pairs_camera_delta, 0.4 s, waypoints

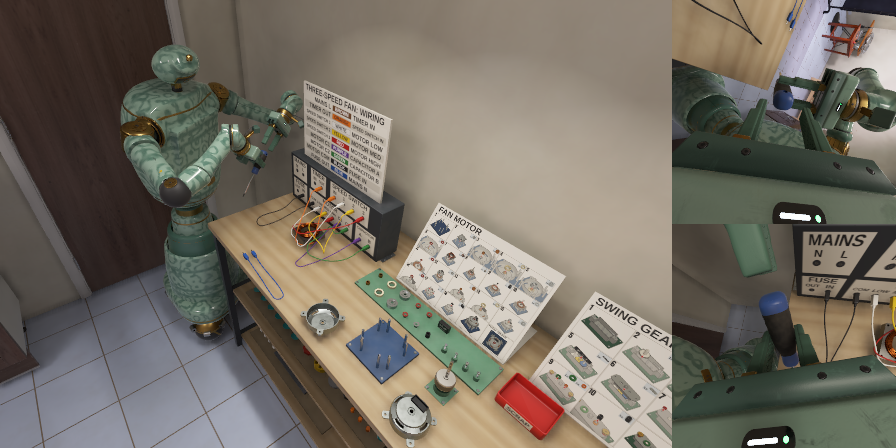R -309 -243 1482, 29 32 90, 85 34 -39, 29. L -273 -320 1495, -43 89 -18, -29 -32 -90, 47. Base. Camera 932, 4 -80 -60

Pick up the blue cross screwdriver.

R: position x=+0 y=+0 z=+0 grip=-29 | L: position x=-19 y=+38 z=-7 rotation rx=-0.2 ry=+0.1 rz=+0.7 | base forward=+0 left=+0 turn_left=+0.0
